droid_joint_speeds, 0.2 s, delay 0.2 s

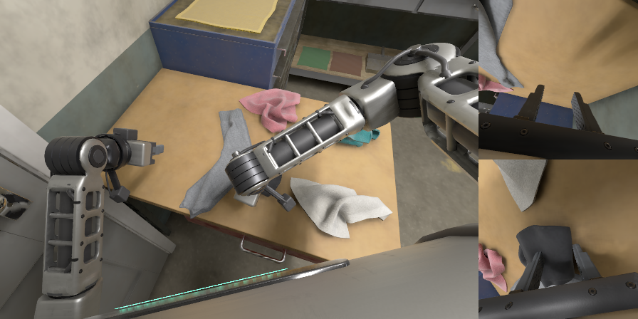R joints 72 23 -117 115 42 -87 52, 346 -114 832, 34 -25 -91, -73 54 -42, 48. L joints 2 5 -9 119 12 -81 -7, 460 146 906, 60 -23 -77, 35 94 0, 46. Torso joints 480. Base. Head -12 57. Camera 108 -14 1339, 53 -11 -84, -20 -98 0

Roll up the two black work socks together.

[-0.02, 0.01, -0.02, -0.04, -0.03, 0.04, -0.01, 0.74, 0.00, 0.00, 0.00, 0.00, 0.00, 0.00, 0.00, 0.58, 0.000, 0.000, 0.000, 0.00, 0.00, 0.00]
